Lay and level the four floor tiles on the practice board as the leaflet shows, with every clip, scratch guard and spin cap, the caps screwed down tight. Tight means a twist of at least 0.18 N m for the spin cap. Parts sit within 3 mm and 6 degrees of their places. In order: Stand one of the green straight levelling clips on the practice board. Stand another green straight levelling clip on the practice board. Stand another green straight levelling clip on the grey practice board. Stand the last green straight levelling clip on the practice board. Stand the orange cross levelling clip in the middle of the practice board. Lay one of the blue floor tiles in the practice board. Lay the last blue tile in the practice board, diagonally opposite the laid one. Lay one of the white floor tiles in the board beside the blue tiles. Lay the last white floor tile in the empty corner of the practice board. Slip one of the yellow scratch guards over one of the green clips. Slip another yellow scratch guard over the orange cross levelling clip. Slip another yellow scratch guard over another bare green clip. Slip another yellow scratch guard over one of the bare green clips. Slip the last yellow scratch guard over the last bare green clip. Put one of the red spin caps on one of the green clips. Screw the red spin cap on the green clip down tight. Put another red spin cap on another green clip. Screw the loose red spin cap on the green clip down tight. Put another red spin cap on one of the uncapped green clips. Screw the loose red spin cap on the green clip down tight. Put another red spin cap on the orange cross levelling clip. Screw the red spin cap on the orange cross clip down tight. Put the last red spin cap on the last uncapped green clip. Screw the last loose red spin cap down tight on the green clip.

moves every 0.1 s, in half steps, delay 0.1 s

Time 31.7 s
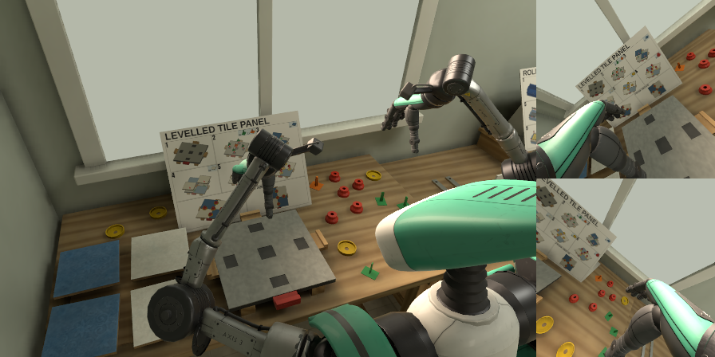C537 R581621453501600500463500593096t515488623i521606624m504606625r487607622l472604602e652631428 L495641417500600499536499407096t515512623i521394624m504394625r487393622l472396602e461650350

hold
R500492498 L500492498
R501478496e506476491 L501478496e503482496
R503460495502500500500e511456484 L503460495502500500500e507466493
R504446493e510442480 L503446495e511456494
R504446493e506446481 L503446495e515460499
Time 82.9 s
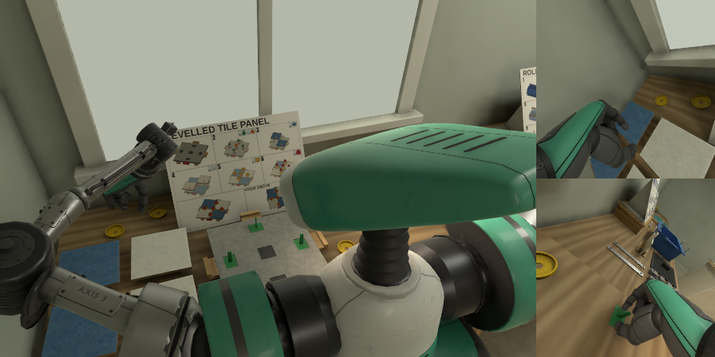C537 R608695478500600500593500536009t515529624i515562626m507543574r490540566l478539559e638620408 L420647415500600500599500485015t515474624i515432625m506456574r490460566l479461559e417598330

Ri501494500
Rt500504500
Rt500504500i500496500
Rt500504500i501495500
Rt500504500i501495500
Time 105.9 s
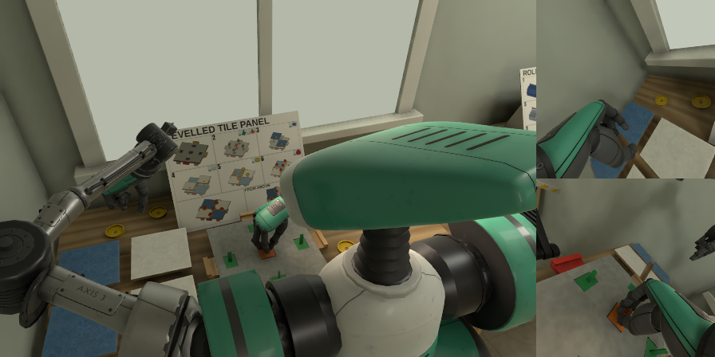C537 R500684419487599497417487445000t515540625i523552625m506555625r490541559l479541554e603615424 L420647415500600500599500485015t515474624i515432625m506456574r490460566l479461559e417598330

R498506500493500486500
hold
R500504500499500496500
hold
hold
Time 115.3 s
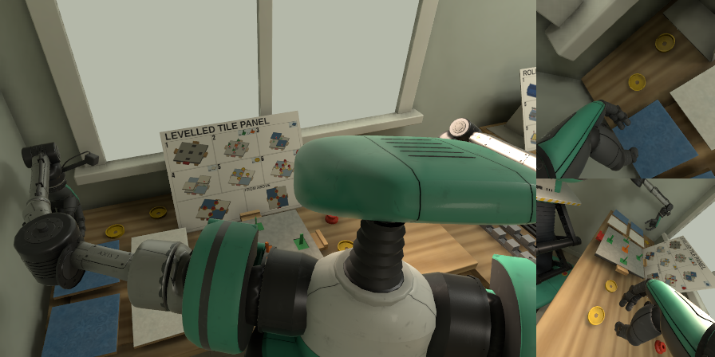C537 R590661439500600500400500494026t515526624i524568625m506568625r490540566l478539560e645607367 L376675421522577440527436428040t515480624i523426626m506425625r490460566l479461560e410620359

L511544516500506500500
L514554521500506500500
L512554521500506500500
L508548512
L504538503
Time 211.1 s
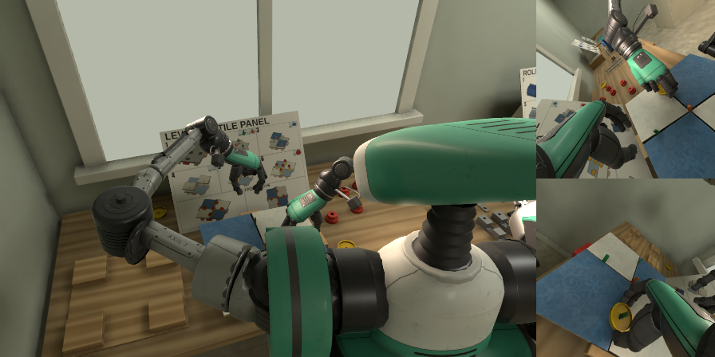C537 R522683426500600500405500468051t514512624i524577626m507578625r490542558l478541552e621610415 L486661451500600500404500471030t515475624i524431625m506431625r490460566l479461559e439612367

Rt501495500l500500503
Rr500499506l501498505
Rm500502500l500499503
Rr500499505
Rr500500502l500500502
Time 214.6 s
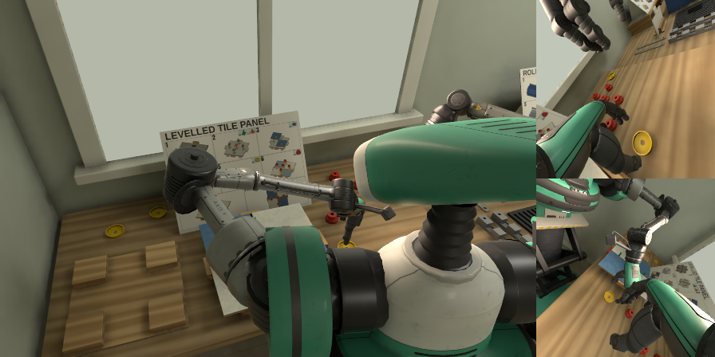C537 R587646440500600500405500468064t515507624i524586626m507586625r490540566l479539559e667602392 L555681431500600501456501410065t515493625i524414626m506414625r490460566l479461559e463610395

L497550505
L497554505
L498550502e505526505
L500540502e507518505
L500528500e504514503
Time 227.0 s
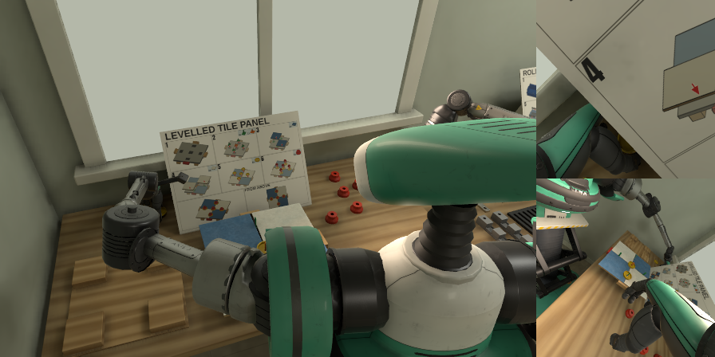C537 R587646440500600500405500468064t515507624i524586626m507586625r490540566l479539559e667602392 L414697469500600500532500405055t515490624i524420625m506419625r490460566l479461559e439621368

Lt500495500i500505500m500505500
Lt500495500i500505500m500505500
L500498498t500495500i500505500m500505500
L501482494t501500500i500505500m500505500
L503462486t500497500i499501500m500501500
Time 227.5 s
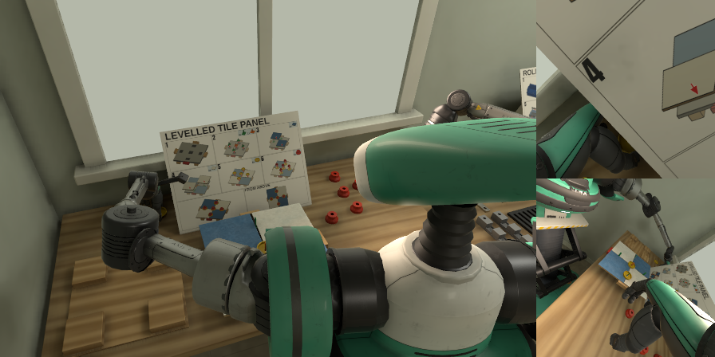C537 R587647440500600500405500468064t515507624i524586626m507586625r490540566l479539559e667602392 L414696468500600500532500405047t515487624i524426626m506425626r490460566l479461559e439621367

L510444461t500491499i499502499m500502499r500500498l500500498
L519438436m500501499r500500497
L517446414t500491499i500504499m500504498l501500497
L512460400m500505499r500500497
L507474393i500505500r500500497l501499498
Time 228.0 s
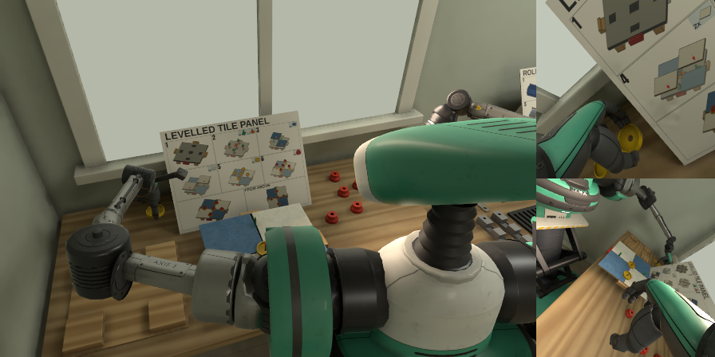C537 R587646440500600500405500468064t515507624i524586626m507586625r490540566l479539559e667602392 L417683451499600501532501405046t515486624i524425625m506425625r490460562l479461557e432618345

L507482393l500500498
L513486393m500504499r500500497l500500498e508524389
L527484397e515526393
L555484419r500499498l500499498e517522416
L582484447e515514446
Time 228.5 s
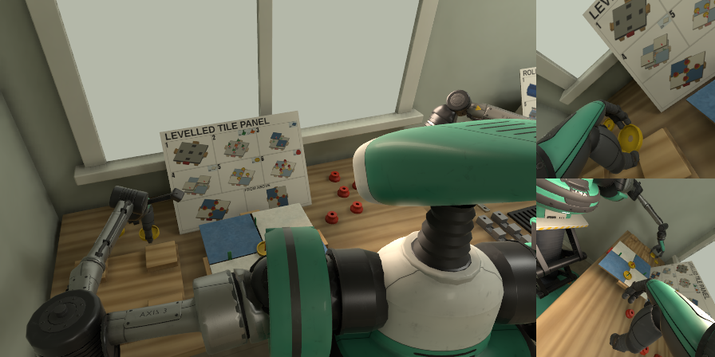C537 R587646440500600500405500468064t515507624i524586626m507586625r490540566l479539559e667602392 L424678426499600501532502405046t515486624i524425626m506425625r490460559l479460554e434624317

L600492479
L606494509r500499499l500499499
L609496528
L605496535
L605496537
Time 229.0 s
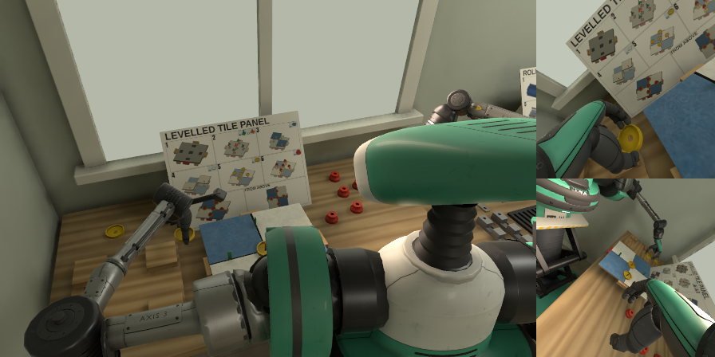C537 R587647440500600500405500468064t515507624i524586626m507586625r490540566l479539559e667602392 L451676427499600500532500405046t515486624i524425626m506425625r490458558l478459552e433622323

L605496537500500498500
L605496537
L603496537
L603494537
L601494536e518476604
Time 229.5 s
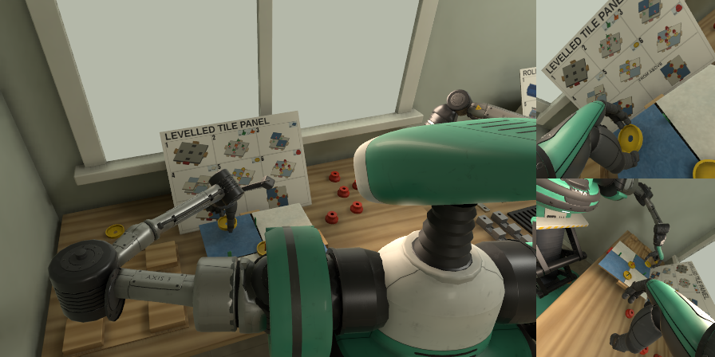C537 R587646440500600500405500468064t515507624i524586626m507586625r490540566l479539559e667602392 L478675437500600500532500405046t515486624i524425626m506425625r490458557l478459552e432617347

L586496531e524474593
L565496523
L535498511
L512498502500502498500
hold
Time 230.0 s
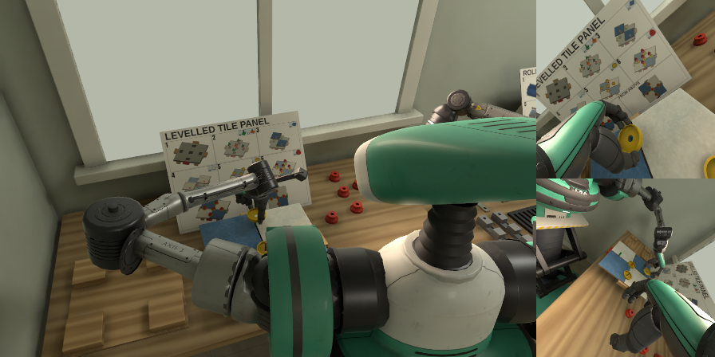C537 R587647440500600500405500468064t515507624i524586626m507586625r490540566l479539559e667602392 L492675442500600500532500405046t515486624i524425626m506425625r490458557l478459552e437613362

hold
L500500500
hold
L500502502t502492500r500499500
L495504503
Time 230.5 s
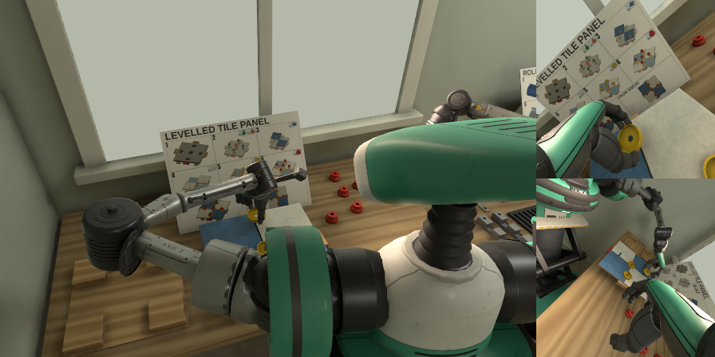C537 R587646440500600500405500468064t515507624i524586626m507586625r490540566l479539559e667602392 L492675442500600500532500405046t515486624i524426626m506425625r490458557l478459552e436613361

L495508503
L498512502
L500520500500500502500
L500526500
L500526500t499492499
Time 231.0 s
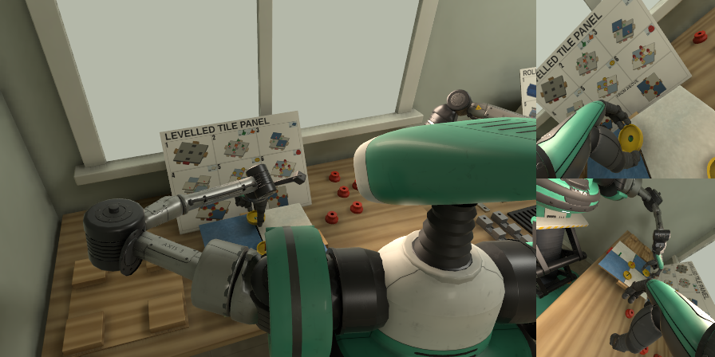C537 R587646440500600500405500468064t515507624i524586626m507586625r490540566l479539559e667602392 L491679443499600500532500405046t516486625i524425626m506425625r490458558l478459552e437615362

L500522500
L500516498
L500512498
L500508500
hold
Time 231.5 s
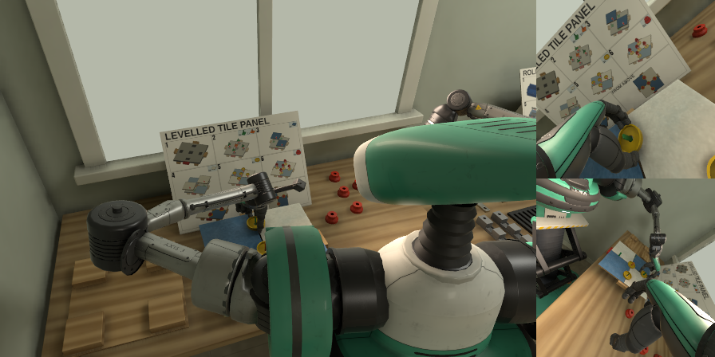C537 R587646440500600500405500468064t515507624i524586626m507586625r490540566l479539559e667602392 L491683443499600500532500405046t515486624i524426626m506425625r490458558l478459552e437616363

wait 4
L500498498
hold
hold
L498498500
hold
L500498500t501494500i499503500m500502500
Lt500498500i500501500m500501500
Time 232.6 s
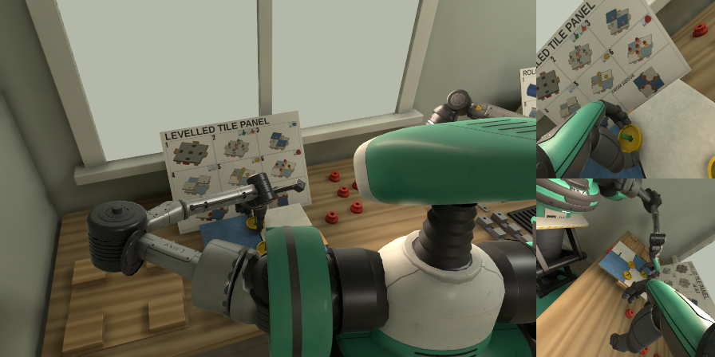C537 R587646440500600500405500468064t515507624i524586626m507586625r490540566l479539559e667602392 L491683443500600500532500405046t515486625i524425626m506425625r490458558l478459552e437616363

Lt500501500i500499500m500499500
Lt500501500i500499500m500499500
Lt500502500i500498500m500498500
Lt500502500i500497500m500497500
Lt500505500i500493500m500493500r500501501l500501501
Lt500506500i500490500m500491500r500500503l500501504
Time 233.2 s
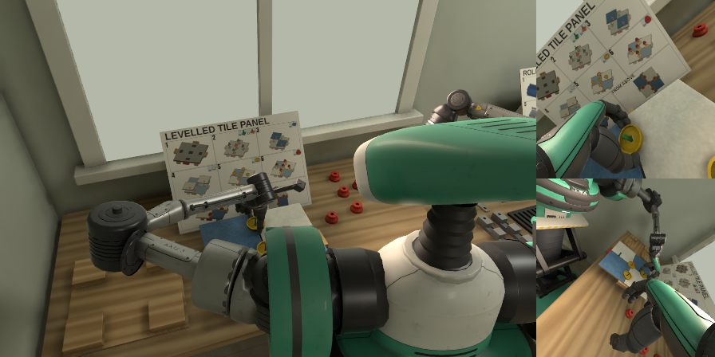C537 R587646440500600500405500468064t515507624i524586626m507586625r490540566l479539559e667602392 L491683443500600500532500405054t515490625i524421626m506420626r490458558l478459552e437616363

Lt500503500r500500504
Lr500501504
Lr499500503l500500502
hold
L500496500r500500502l500500502
L500474498
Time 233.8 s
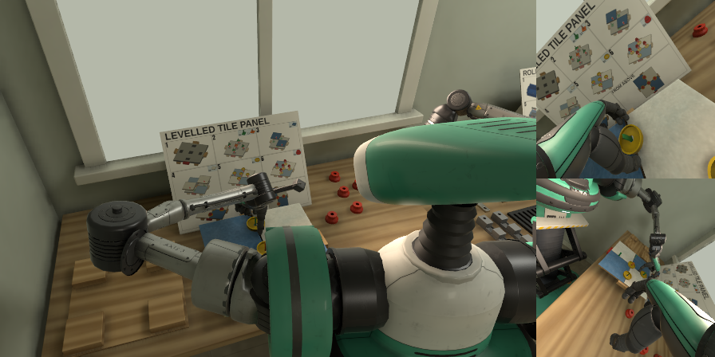C537 R587646440500600500405500468064t515507624i524586626m507586625r490540566l479539559e667602392 L491683443500600500532500405064t515493625i524413626m506414626r490458563l478460557e437616363

L500450498i500501500
L500438498r500501501
L500442500l501501501e497480493
L500464500r500501501
L500486500r500500501
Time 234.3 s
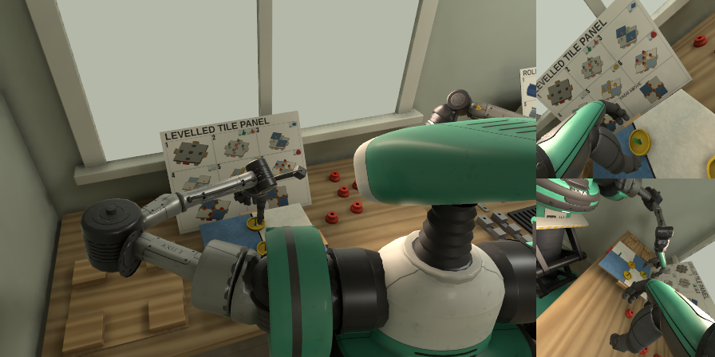C537 R587647440500600500405500468064t515507624i524586626m507586625r490540566l479539559e667603392 L491671443500600500532500405064t515493625i524414626m506414626r490460565l478460559e436612361

Lr500500501
hold
L496500499
L473502495
L445506489
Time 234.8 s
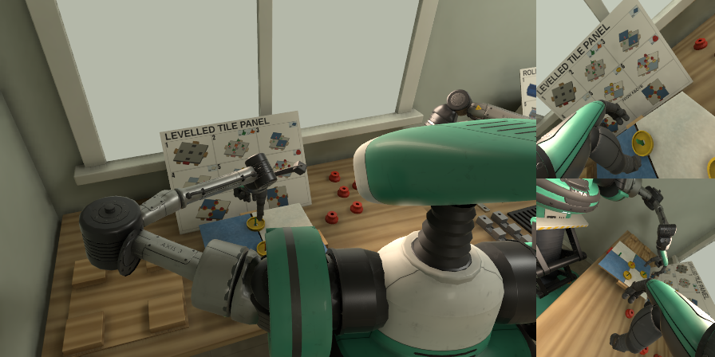C537 R587646440500600500405500468064t515507624i524586626m507586625r490540566l479539559e667603392 L490670443500600500531500405064t515493625i524414626m506414626r490460566l479461559e436613359

L418508482
L399510476
L389510474
L387510473
L389510476
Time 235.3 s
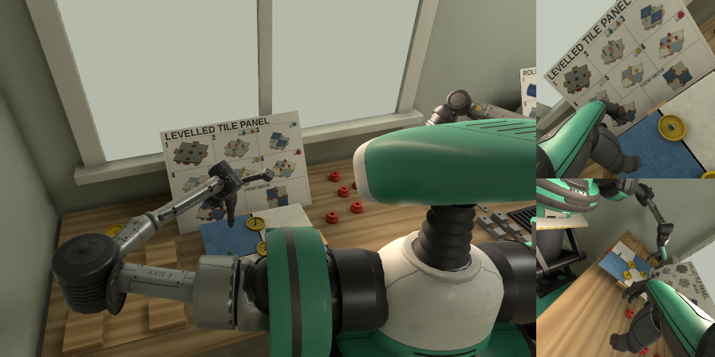C537 R587646440500600500405500468064t515507624i524586626m507586625r490540566l479539559e667603392 L466673437500600500531500405064t515493625i524414626m506414626r490460566l479461559e432619337

L391512476
L388510480
L387510484
L388510490e505510475
L388510498e504506493
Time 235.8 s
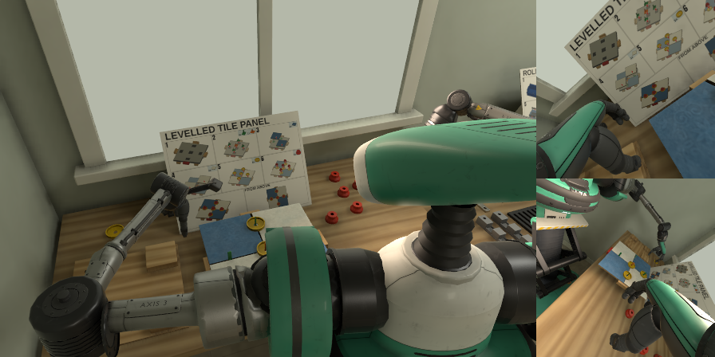C537 R587646440500600500405500468064t515507624i524586626m507586625r490540566l479539559e667603392 L437676432500600500531500405064t515493625i524414626m506414626r490460566l479461559e433622324

L388512510e500504510
L388510519
L394514530
L396510540
L398510549
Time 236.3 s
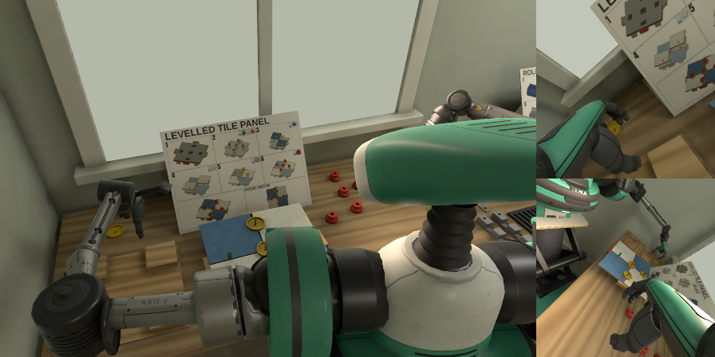C537 R587646440500600500405500468064t515507624i524586626m507586625r490540566l479539559e667602392 L408679436501600500531500405064t515493625i524414626m506414626r490460566l479461559e432620333

L404512550500498502500
L420510545
L438506535
L465502520
hold
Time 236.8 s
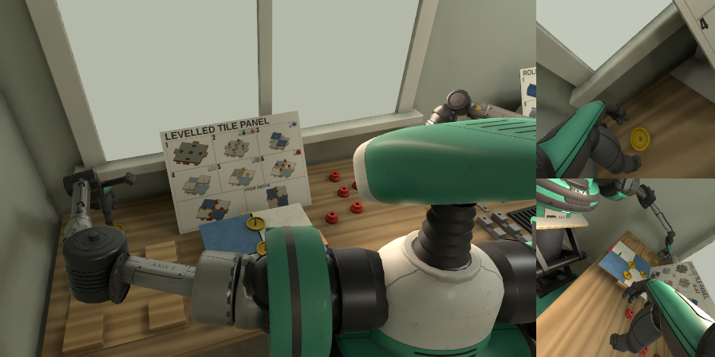C537 R587646440500600500405500468064t515507624i524586626m507586625r490540566l479539559e667602392 L386681447500600500532500405064t515493625i524414626m506414626r490460566l479461559e434618352

hold
L502500500
hold
L500504500
L502518502
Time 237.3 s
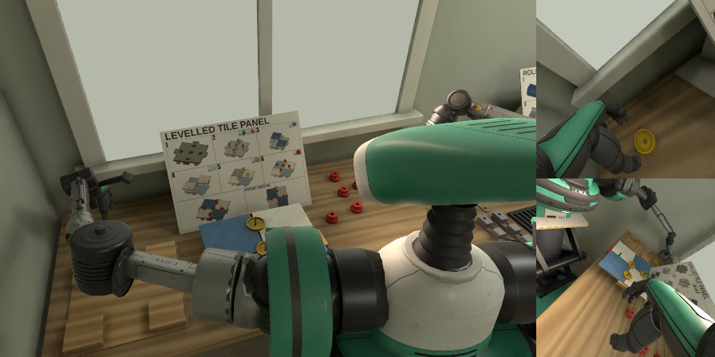C537 R587646440500600500405500468064t515507624i524586626m507586625r490540566l479539559e667602392 L386681448500600500532500405064t515493625i524414626m506414626r490460566l479461559e434618353

L502536502
L503550505
L503556507
L501550504
L502540502
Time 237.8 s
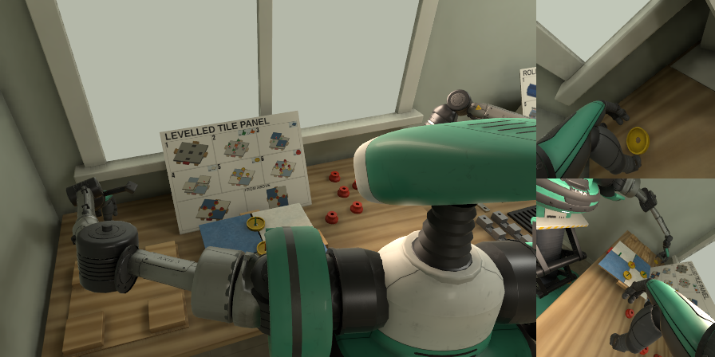C537 R587646440500600500405500468064t515507624i524586626m507586625r490540566l479539559e667602392 L387692449500600500532500405064t515493625i524414626m506414626r490460566l479461559e435621357

L500528500500500500500e505502513
L500518500
L500508500
hold
Lt501500500
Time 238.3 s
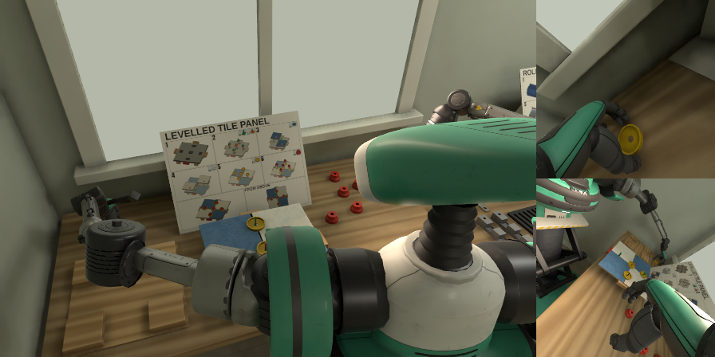C537 R587646440500600500405500468064t515507624i524586626m507586625r490540566l479539559e667602392 L387697449500600500532500405064t514493624i524414626m506414625r490460566l479461559e436622359

hold
Lt501498500i500501500m500503500
L500504498t501495500i500503500m500505500
L500502498
Li500503500m500505500
Lt500495500i500504500m500505500
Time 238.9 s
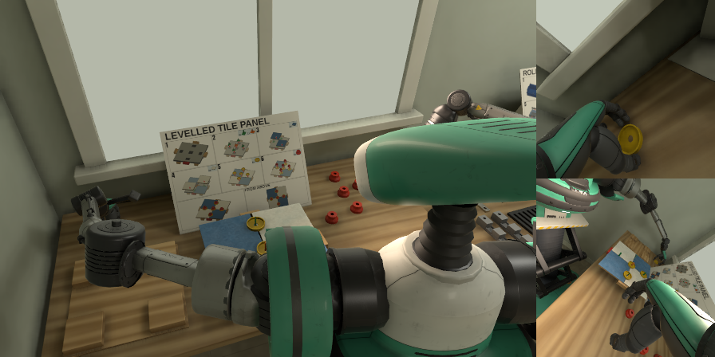C537 R587646440500600500405500468064t515507624i524586626m507586625r490540566l479539559e667602392 L387697449500600500532500405058t515490624i524416626m506419625r490460566l479461559e435621359

Lm500505500
Lt500495500i500504500m500505500
Lt500496500i500505500m500505500
L498498498t500496500i500505500m500505500
L498476498t501500500i500506500m501500500
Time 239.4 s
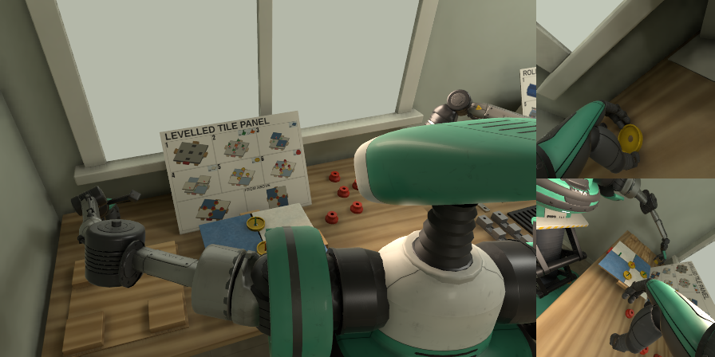C537 R587646440500600500405500468064t515507624i524586626m507586625r490540566l479539559e667602392 L387697449500600500532500405048t515487624i524422626m506425626r490460566l479461559e435621359

L502446498500502500500t500501500i500506500m500499500
L516418493500506500500i500506500
L534404484500510500500t500499500i500502500m500501500
L549402477500516500500t500493499i499502499m500503499r500500499
L563410472500522500500t501490499i499503499m500505499r500500497l500500497
